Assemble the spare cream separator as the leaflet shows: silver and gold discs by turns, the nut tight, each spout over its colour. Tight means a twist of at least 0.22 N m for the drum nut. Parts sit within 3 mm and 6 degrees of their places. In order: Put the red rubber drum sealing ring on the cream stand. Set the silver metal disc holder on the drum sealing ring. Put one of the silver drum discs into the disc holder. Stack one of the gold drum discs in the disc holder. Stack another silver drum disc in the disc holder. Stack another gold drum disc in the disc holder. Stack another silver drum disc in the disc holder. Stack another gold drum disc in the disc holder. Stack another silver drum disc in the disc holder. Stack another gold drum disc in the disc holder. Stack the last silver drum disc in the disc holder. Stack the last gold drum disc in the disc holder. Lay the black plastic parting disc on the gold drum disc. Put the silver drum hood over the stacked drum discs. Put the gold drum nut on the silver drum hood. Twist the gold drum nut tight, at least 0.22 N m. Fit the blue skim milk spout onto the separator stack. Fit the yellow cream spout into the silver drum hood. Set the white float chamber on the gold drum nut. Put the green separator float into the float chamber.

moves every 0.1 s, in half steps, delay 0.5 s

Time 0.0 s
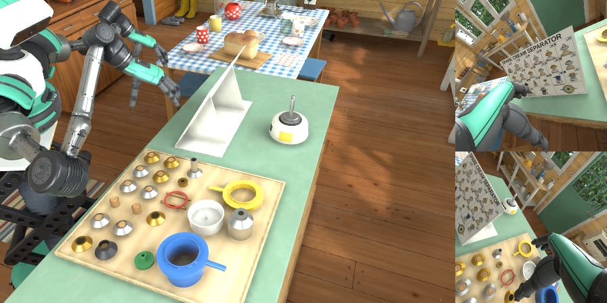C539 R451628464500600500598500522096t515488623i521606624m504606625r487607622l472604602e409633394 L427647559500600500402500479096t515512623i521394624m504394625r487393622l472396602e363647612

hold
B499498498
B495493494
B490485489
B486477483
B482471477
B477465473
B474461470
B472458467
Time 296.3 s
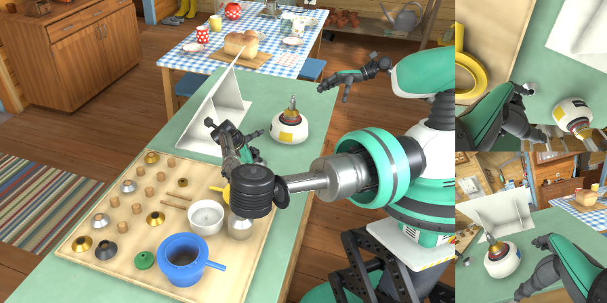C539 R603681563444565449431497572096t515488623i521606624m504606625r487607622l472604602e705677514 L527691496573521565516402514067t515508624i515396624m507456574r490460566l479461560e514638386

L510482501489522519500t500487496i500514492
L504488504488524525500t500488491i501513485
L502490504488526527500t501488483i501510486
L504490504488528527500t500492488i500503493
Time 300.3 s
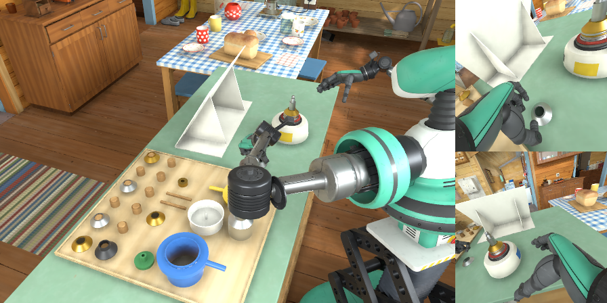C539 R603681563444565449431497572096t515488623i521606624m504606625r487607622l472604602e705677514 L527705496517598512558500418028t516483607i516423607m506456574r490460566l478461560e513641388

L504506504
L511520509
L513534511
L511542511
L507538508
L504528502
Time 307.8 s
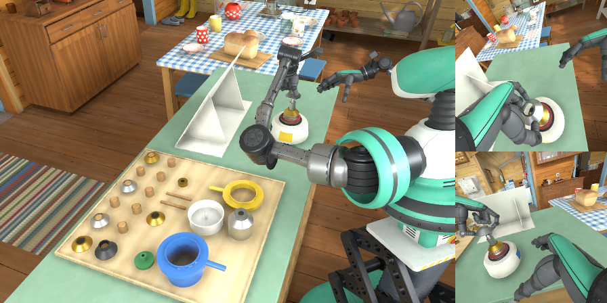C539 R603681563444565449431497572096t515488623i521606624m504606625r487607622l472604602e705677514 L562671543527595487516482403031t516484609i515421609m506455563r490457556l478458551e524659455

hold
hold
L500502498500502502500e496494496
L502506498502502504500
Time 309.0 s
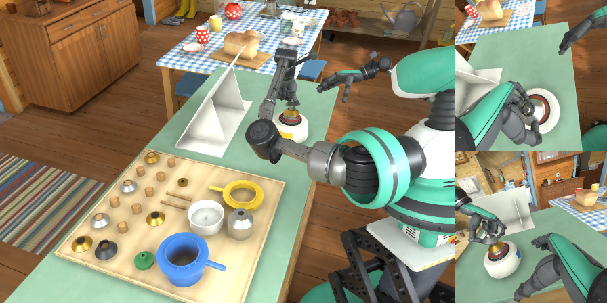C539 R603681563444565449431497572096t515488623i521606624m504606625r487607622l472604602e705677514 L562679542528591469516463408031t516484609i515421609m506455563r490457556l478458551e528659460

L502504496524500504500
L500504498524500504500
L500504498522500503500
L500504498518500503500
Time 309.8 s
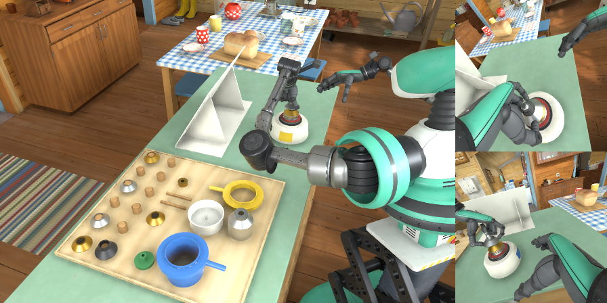C539 R602681563444565449431497572096t515488623i521606624m504606625r487607622l472604602e705677514 L563681543525596486516482403031t516484609i515421610m506455563r490457556l478458551e523663452

hold
L502506500500500498500
L500512500502500494500
L500518498501500492500
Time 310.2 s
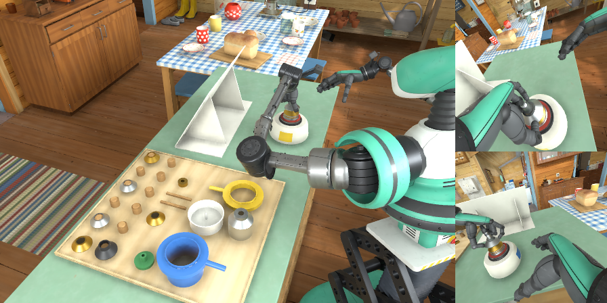C539 R602681563444565449431497572096t515488623i521606624m504606625r487607622l472604602e705677514 L562682543524597497517493402031t516484609i515421610m506455563r490457556l478458551e521665448

L500522498501500490500
L504518500501500492500
L504512500502500494500
L502504498
L502502498
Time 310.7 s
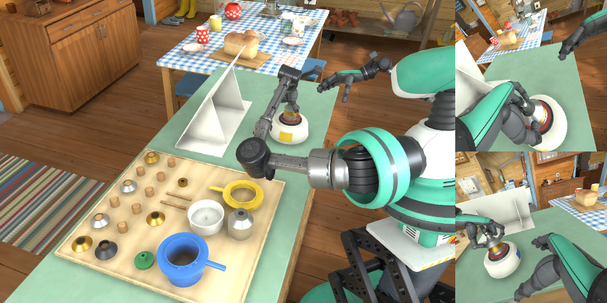C539 R602681563444565449431497572096t515488623i521606624m504606625r487607622l472604602e705677514 L562683543526597499517494402031t516484609i515421610m506455562r490457556l478458551e521666447

hold
hold
Lt499490497i502511497
Lt500499500i500501500
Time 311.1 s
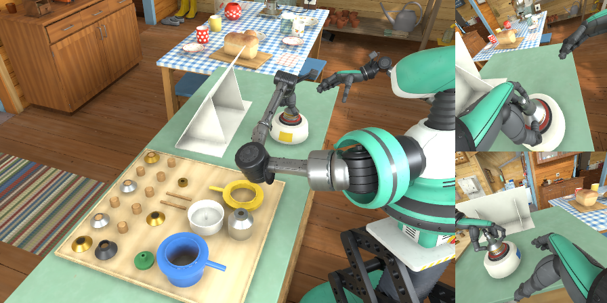C539 R602681563444565449431497572096t515488623i521606624m504606625r487607622l472604602e705677514 L562686543532595500517494402031t516484609i515421610m506455562r490457556l478458551e520669445

Lt500501502i500499502
Lt499501503i499498503
Lt500503505i499497505
Lt501501501i500498503
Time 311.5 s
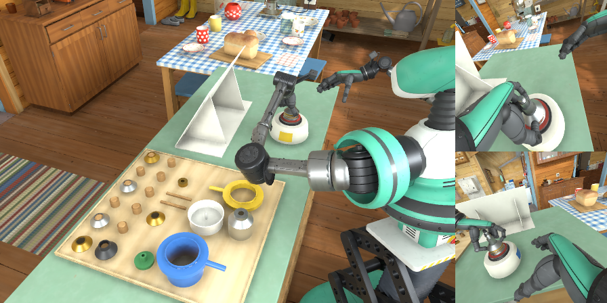C539 R602681563444565449431497572096t515488623i521606624m504606625r487607622l472604602e705677514 L562687543532595500516494402031t516484609i515421610m506455562r490457556l478458551e520669444

Lt500500501
Lt500500501
hold
Lt501500500
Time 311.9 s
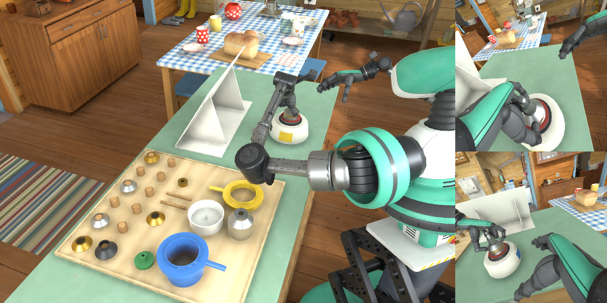C539 R602681563444565449431497572096t515488623i521606624m504606625r487607622l472604602e705677514 L562687543532595500516494402033t516485611i515419612m506455562r490457556l478458551e520669444

hold
hold
L502492500
L502484500
L502476500
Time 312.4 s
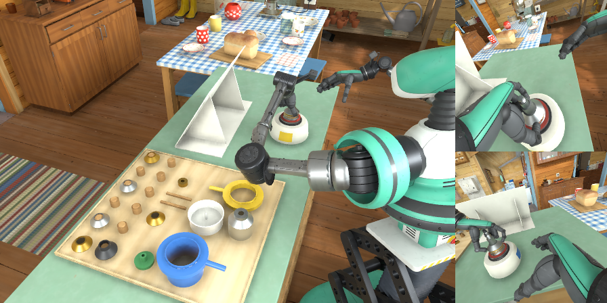C539 R602681563444565449431497572096t515488623i521606624m504606625r487607622l472604602e705677514 L562687543532595500516494402035t516486614i515417615m506455562r490457556l478458551e520669444

L502472500
L502478500m500500499
hold
L500498500t499502501i500499501m500501504r500500503l500500502
Lt499503501m500501506r500502506l500501503
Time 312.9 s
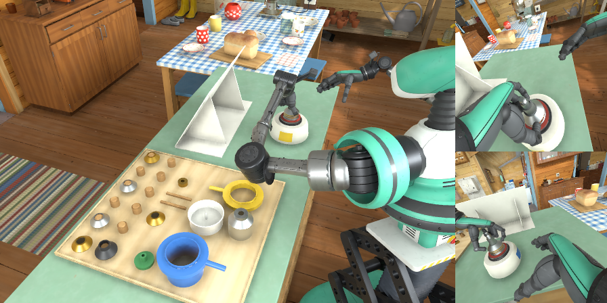C539 R602681563444565449431497572096t515488623i521606624m504606625r487607622l472604602e705677514 L562685543532595500516494402035t517486613i515417615m506455563r490457556l478458551e520668445

Lt499503501m500499507r500501504l501503504
Lt499502501m500500506r500503504l501502505
L500488500t500496493i501505493m500501507r500501505l501501506
L500470500
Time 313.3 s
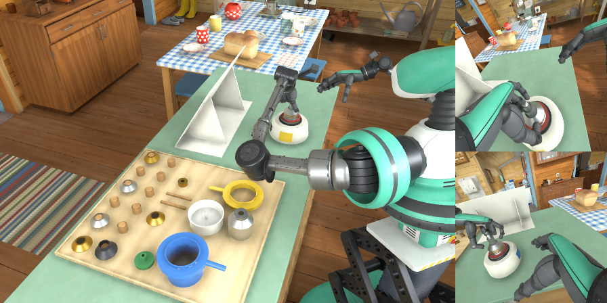C539 R603681563444565449431497572096t515488623i521606624m504606625r487607622l472604602e705677514 L563682543532595500516494402035t517486613i515417615m506455562r490457556l478458551e521667446

L500446498t500496494i500504494r500500503l500500502
L500426494t500499500i500501499e499464516
L486436471500494500500t500497500i500504499m500500498r500500499l500500498
L468472434500486502500t500499499i500501499m500499500r499500500l501500500
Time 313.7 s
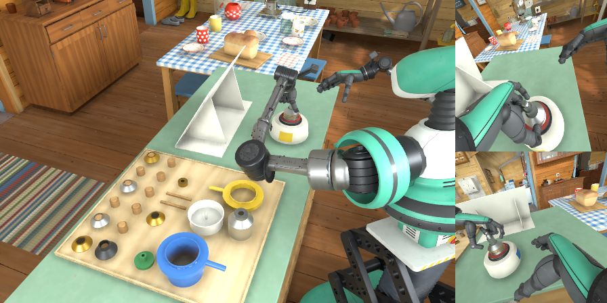C539 R602681563444565449431497572096t515488623i521606624m504606625r487607622l472604602e705677514 L563682543532595500516494402038t516489614i515416615m506455569r490459561l479461555e521667446

L452506405498480502500t500499499r500500499
L445518397498478502500t500501499m500500501r500500501l500500501
L443518400500476502500
L439520402500476502500
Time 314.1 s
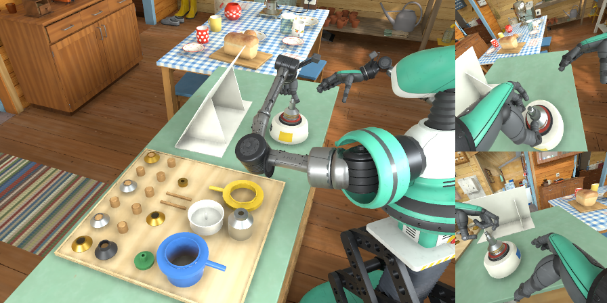C539 R603681563444565449431497572096t515488623i521606624m504606625r487607622l472604602e705677514 L563670542532595500517494402030t516484608i516422608m506457574r490460566l479461560e521663448

L436520404498476502500
L430520408498476500500
L424520413498474502500
L421522419498472502500
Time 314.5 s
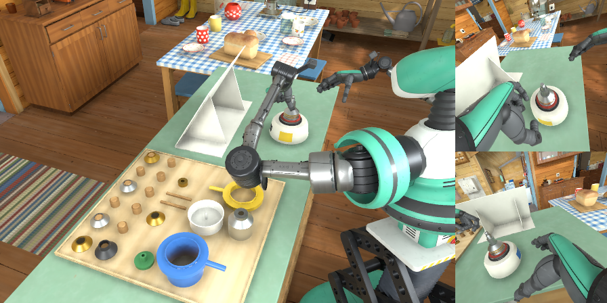C539 R602681563444565449431497572096t515488623i521606624m504606625r487607622l472604602e705677514 L552671524530595505531495405028t516483607i516423607m506456574r490460566l479461560e513661432

L417522425498472502500e541406395
L411522432498472502500e546422413
L404522438498470502500e542444437
L400524446498470502500e533460456
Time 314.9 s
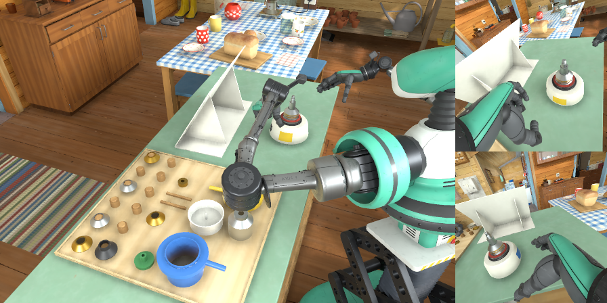C539 R602681563444565449431497572096t515488623i521606624m504606625r487607622l472604602e705677514 L538675505528596510547496412029t516483607i516423607m506456574r490460566l479461560e510652404

L397524455498470502500
L395524463498470504500
L392524475498470504500
L391524485498470504500
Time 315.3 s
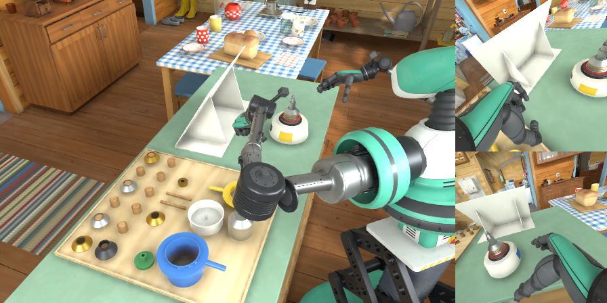C539 R603681563444565449431497572096t515488623i521606624m504606625r487607622l472604602e705677514 L521680491524596515564496423029t516483607i516423607m506456574r490460566l479461560e517633381

L389524493498470502500
L390522501496472502500
L388522509496472504500
L391522519498472504500
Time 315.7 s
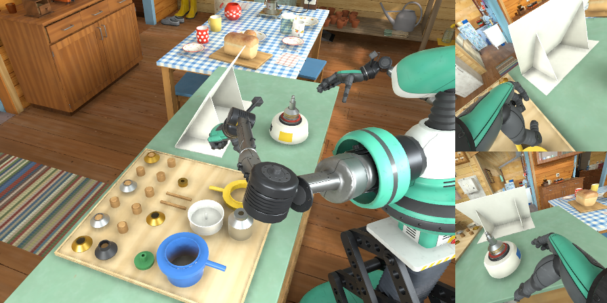C539 R603681563444565449431497572096t515488623i521606624m504606625r487607622l472604602e705677514 L499685482519597518579496439029t516483607i516423607m506456574r490460566l479461560e522627374

L391520525498474504500
L392520531498474504500
L392520537498476504500
L394518541498476504500
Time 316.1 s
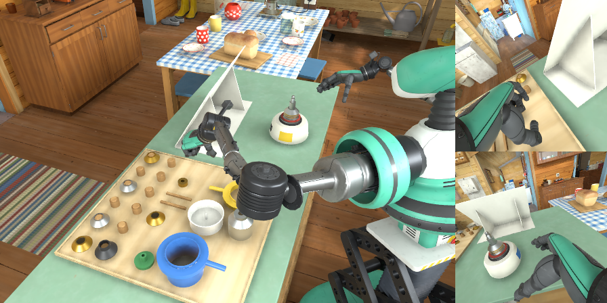C539 R603681563444565449431497572096t515488623i521606624m504606625r487607622l472604602e705677514 L476689482514597520590496456029t516483607i516423607m506456574r490460566l479461560e518630379

L401518545498476502500
L411516544498478502500
L436518536498484504500
L465522522
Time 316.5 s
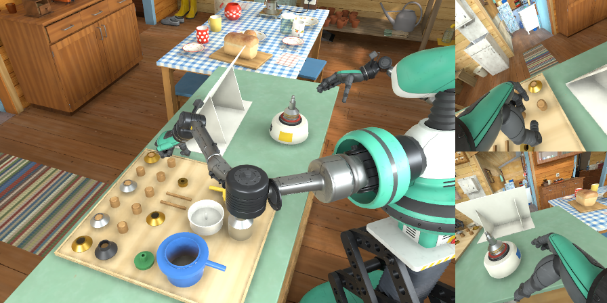C539 R603681563444565449431497572096t515488623i521606624m504606625r487607622l472604602e705677514 L453694487509597521596497474029t516483607i516423607m506456574r490460566l479461560e512644391

L489520511
L498510504500498502500
hold
hold
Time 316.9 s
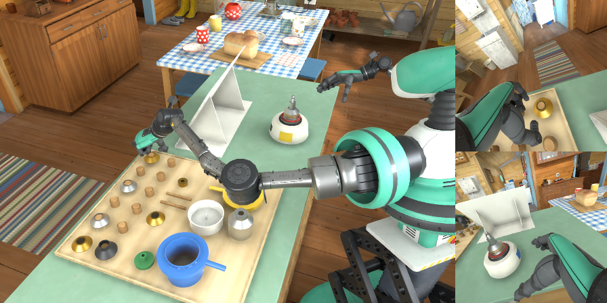C539 R602681563444565449431497572096t515488623i521606624m504606625r487607622l472604602e705677514 L433698495506598521599496489029t516483607i516423607m506456574r490460566l479461560e510659415

hold
hold
hold
Lt499505505i499496505
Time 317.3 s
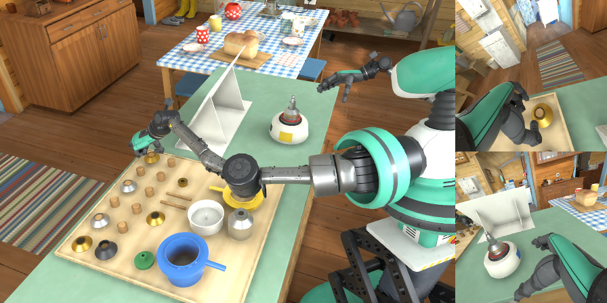C539 R603681563444565449431497572096t515488623i521606624m504606625r487607622l472604602e705677514 L430701497504598520600498491029t516483607i516423607m506456574r490460566l479461560e511661422

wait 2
Li500499501
L502506504
L505516514
L505528518
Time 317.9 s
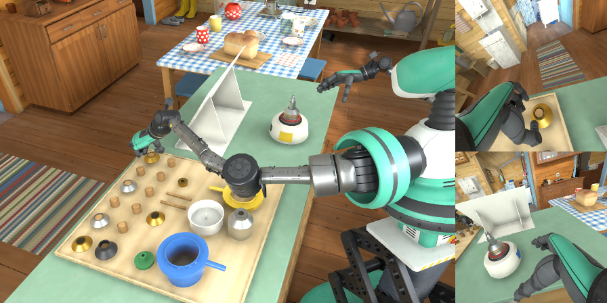C539 R603681563444565449431497572096t515488623i521606624m504606625r487607622l472604602e705677514 L430701497504598520600498491030t516484608i516422609m506456574r490460566l479461560e511661423

L505534516
L503534510e502506506
L500526502e500502500
L500516498
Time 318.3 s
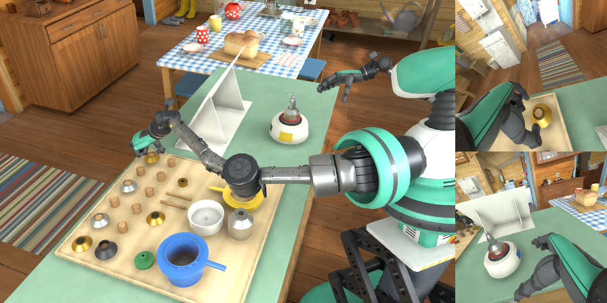C539 R603681563444565449431497572096t515488623i521606624m504606625r487607622l472604602e705677514 L430702498504598520600498491036t515488612i515418612m506456574r490460566l479461560e511661423

L500508500
hold
hold
hold
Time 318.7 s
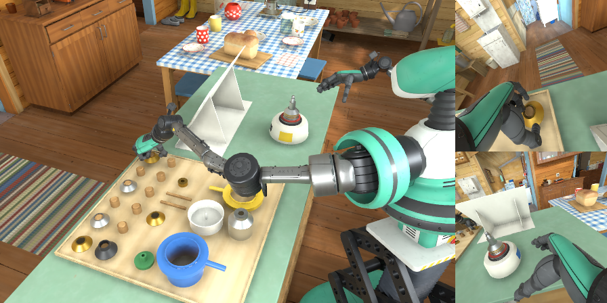C539 R602681563444565449431497572096t515488623i521606624m504606625r487607622l472604602e705677514 L431708501504598520600498491036t515488612i515418612m506456574r490460566l479461560e512663425

hold
Li501505495
hold
Li501504496
Li500503499
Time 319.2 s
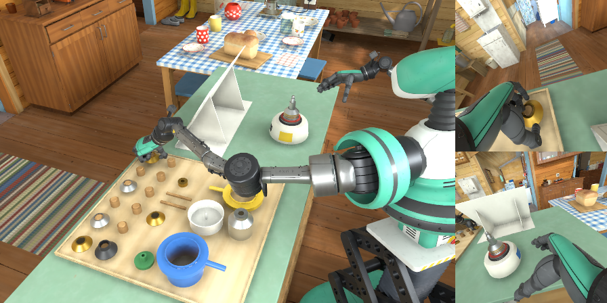C539 R603681563444565449431497572096t515488623i521606624m504606625r487607622l472604602e705677514 L431710501504598520600498491036t515488612i515418612m506456574r490460566l479461560e512663426

Lt500496499i500503499r500500499
Lt501494499i501504499m500500499r500500498l500500498
Lm500500498r500500497
Li500504499m500500497l501500497
Li500504500r500499498
Lm500500498
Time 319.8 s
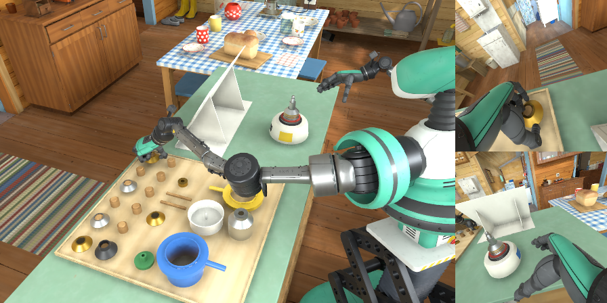C539 R603681563444565449431497572096t515488623i521606624m504606625r487607622l472604602e705677514 L431710501503598520600498491034t515489612i516424608m506457574r490460566l479461560e512663426

Lt500496499
hold
hold
hold
hold
